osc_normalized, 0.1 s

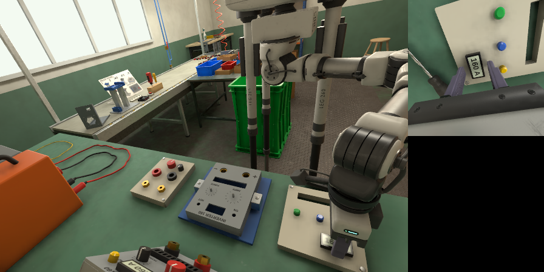R 723 221 41, 0 0 -100, -100 -4 0, 46. Camera 1027 161 468, -70 -51 -50, -49 85 -17

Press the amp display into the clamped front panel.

[0.001, 0.000, -0.014, 0.000, 0.000, 0.000, 0.17]
